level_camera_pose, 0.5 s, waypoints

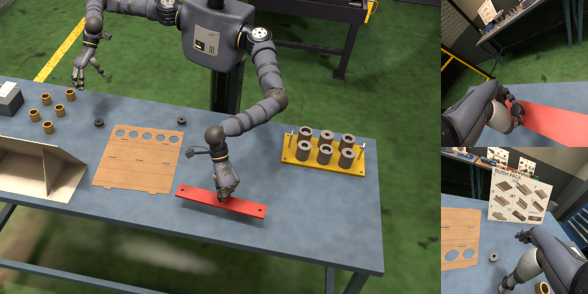R -468 1177 1479, 23 96 -18, -63 0 -78, 96, tips 15 -12 123, 21 106 124, 4 106 125, -13 107 122, -28 104 102. L 69 1268 981, 0 100 0, -43 0 90, 12, tips 14 -26 124, 15 -64 125, 7 -44 64, -9 -41 57, -21 -41 52. Base. Camera 1371, 4 72 69, 100 -5 0
R383794620523596482437500422096t500500500i500500500m500500500r500500500l500500500 L517817495500600500457500590012t500500500i500500500m500500500r500500500l500500500 B500500500

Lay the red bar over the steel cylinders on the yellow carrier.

L517796495500600500457500590000t506460482i508539479m500500499r499498499l500500499
